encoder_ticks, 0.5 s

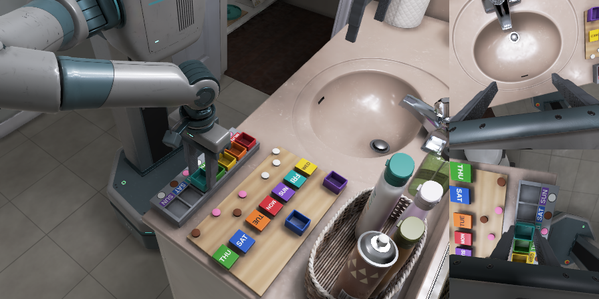R joints 118 46 -123 125 -81 70 -24, 492 -241 57, 0 0 -100, -100 -10 0, 43. L joints 114 49 -91 106 110 -102 58, 550 282 243, 0 0 -100, 0 -100 0, 128. Torso joints 584. Camera 899 -579 726, -47 48 -74, 71 70 0
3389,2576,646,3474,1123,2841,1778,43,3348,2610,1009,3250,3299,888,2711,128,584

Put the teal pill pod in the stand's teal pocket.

3372,2575,639,3476,1100,2828,1787,37,3348,2610,1009,3251,3299,888,2711,128,584
